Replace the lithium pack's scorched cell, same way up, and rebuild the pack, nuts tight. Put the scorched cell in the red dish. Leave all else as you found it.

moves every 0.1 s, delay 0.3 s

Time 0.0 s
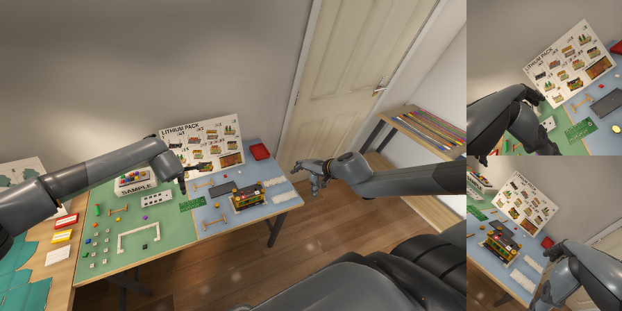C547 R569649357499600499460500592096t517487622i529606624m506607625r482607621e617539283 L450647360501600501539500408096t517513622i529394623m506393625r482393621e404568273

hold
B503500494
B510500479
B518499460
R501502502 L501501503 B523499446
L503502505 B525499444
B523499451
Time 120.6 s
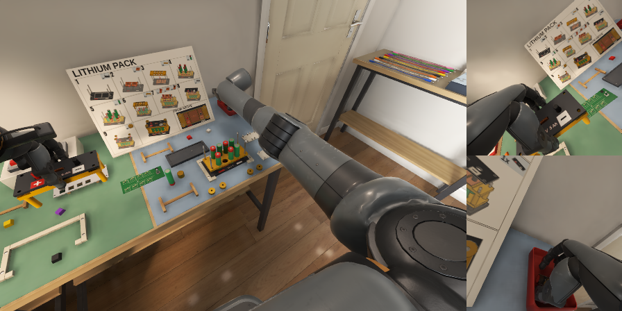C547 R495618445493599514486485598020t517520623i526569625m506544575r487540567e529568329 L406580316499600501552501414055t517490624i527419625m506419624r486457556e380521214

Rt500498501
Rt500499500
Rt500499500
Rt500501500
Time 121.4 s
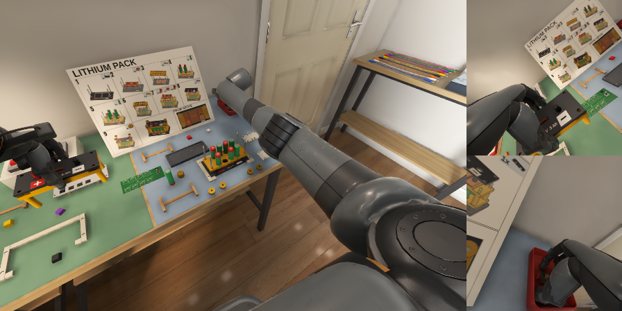C547 R495618445493599514486486598021t516520624i526569625m506544575r487540567e529568329 L406580316499600501552501414055t517490624i527419625m506419624r486457556e380521214

R500457500
R499456497e513489505
R497456493500498499500e516492504 L500499499
R493462486500496499500e520499503
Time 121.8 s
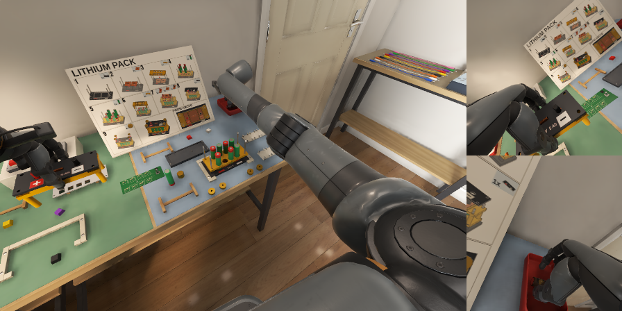C547 R495609444492599513486486598019t516522624i526569625m506544575r487540567e534569329 L406580316499600501552501414055t516490624i527419625m506419624r486457556e380520213

R489471473499494500500
R486480462499492499500
R483490455499491499500
R481497453498490499500
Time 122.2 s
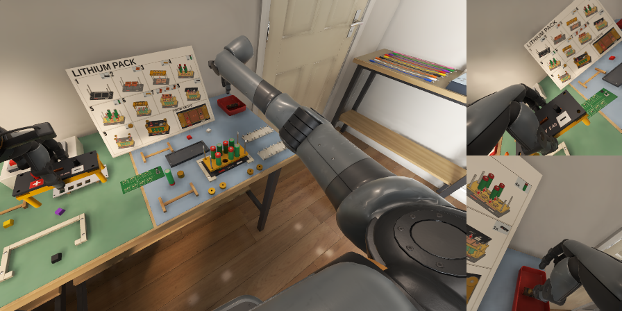C547 R493592440493599513482486597018t516522624i526570625m506544575r487540567e541566331 L406580316499600501552501414055t516490624i527419625m506419624r486457556e380520214

R480500452498490499500 Lt503478497
R480501452498490499500
R480501451498490499500
R480500451498489498500
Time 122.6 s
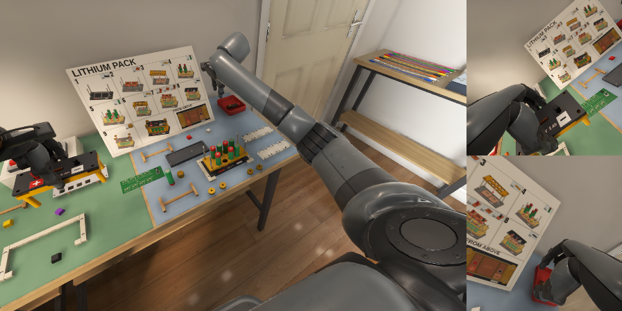C547 R485588420493599511468487594018t516522624i526570625m506544575r487540567e553575329 L406579316499600501552501414055t516490624i527419625m506419624r486457556e380520214

R480500451498489498500
R479501451497490499500
R479501452497490499500
R479501451498489498500e500506496
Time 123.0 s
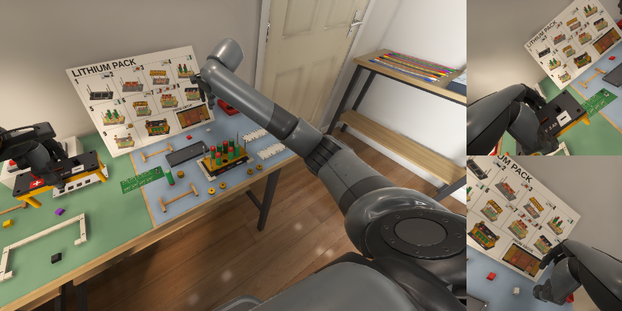C547 R477588399494599509454489588018t516522624i526570625m506544575r487540567e558581326 L406579316499600501552501414055t517490624i527419625m506419624r486457556e380520214

R480501451498489498500e499505497
R480500452498490499500e496506497
R479500451498490499500
R479500452498490499500
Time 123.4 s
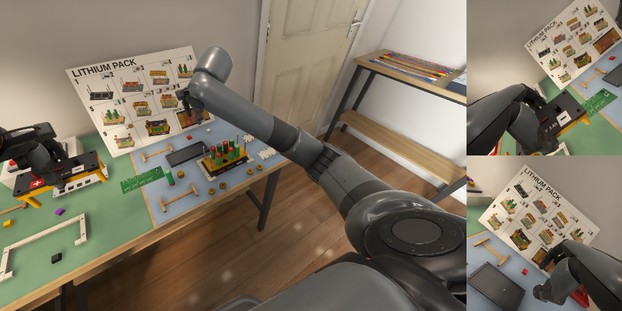C547 R468589377495600506441493580018t516522624i526570625m506544575r487540567e559586323 L406580316499600501552501414055t517490624i527419625m506419624r486457556e380521214

R480500452498490499500
R481501454498490499500
R482506457499491498500
R485511465499492499500
